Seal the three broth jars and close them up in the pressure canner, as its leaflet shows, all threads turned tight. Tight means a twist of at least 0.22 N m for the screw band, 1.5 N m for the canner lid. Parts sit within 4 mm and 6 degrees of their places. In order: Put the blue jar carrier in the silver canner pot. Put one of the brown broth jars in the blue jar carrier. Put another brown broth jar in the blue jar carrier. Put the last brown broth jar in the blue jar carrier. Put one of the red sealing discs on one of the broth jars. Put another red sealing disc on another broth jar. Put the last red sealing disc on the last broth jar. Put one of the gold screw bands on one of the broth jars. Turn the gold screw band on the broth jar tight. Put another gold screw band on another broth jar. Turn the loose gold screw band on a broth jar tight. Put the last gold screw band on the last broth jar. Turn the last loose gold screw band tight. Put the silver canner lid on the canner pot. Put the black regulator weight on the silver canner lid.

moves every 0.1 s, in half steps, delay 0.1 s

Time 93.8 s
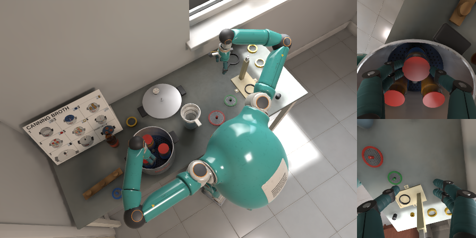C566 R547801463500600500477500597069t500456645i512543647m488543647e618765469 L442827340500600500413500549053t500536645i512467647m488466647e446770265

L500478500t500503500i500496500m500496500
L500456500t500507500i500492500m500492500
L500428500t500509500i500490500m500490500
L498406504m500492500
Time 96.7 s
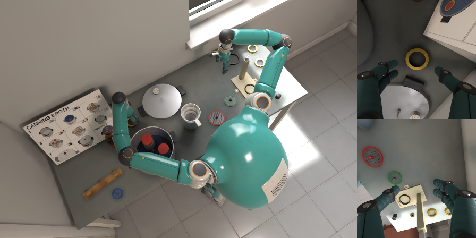C566 R547801463500600500477500597069t500456645i512543647m488543647e618765469 L413842402500600500420500560075t500547645i512454647m488454647e431783330

L494554498
L498538500
L500520500
hold
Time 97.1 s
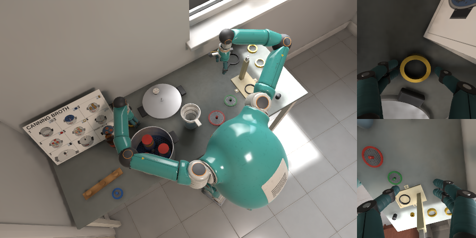C566 R547801463500600500477500597069t500456645i512543647m488543647e618765469 L412852401500600500420500560075t500547645i512454647m488454647e431787330

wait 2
Lt500495500i500505500m500505500
hold
Lt500495500i500505500m500505500
Lt500495500i500505500m500505500
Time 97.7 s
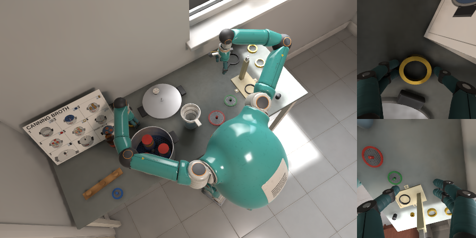C566 R547801463500600500477500597069t500456645i512543646m488543647e618765469 L412852401500600500420500560068t500543645i512458647m488458647e431787330

Lt500495500i500505500m500505500
Lt500495500i500505500m500505500
Lt500499500i500505500m500501500
Lt500501500i500501500
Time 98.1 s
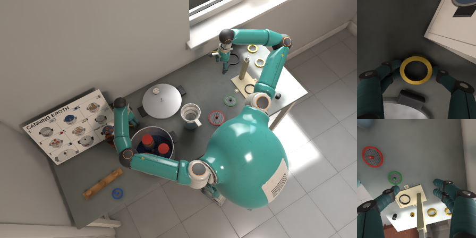C566 R547801463500600500477500597069t500456645i512543647m488543647e618765469 L412852401500600500420500560060t500539646i512463647m488461647e431787330

Lt500491499i500506499m500507499
Lt500480496i500513498m500514498
Lt500473493i500518496m500519496
Li500519496m500519496
L500492500t500475493i500520496m500521496
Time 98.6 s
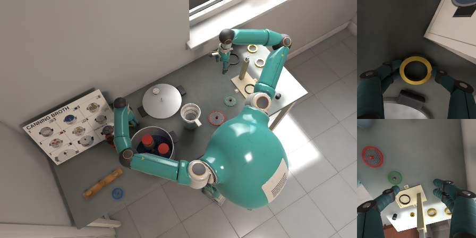C566 R547801463500600500477500597069t500456645i512543647m488543647e618765469 L412852401500600500420500560057t500536645i512464646m488462646e431787330

L500478500
L500456500
L500430500
L502404496
